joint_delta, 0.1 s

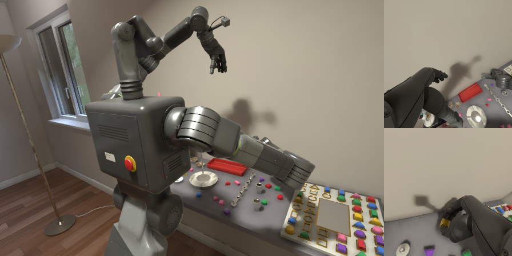R joints 48 38 -63 79 23 -62 91, 598 -268 52, 17 21 -96, 78 -63 0, 17, tips 15 29 124, 24 60 126, 6 62 125, -10 41 59, -21 40 54. L joints 128 4 -77 75 88 -103 72, 421 -65 591, 0 0 -100, -100 0 0, 96, tips 15 12 123, 21 -106 124, 4 -106 125, -13 -107 122, -28 -104 102. Torso joints 377. Base. Camera -379 -496 608, 76 58 -29, 58 -81 -9

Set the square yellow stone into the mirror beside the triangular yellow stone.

R474609509578570571413485t502516495i498491497m500493497r500501498l500501499
